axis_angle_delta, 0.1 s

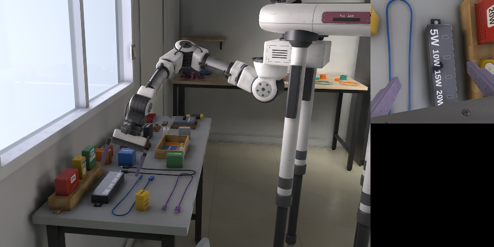R 617 436 905, 14 40 -91, 85 43 31, 110. Base. Camera -95 1400 1400, 42 -86 -27, -90 -44 1

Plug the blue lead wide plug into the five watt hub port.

position: 0.1 -1.6 -1.0; rotation: -0.94 -0.11 -0.31 13.2
base: 0.0 0.0 0.0
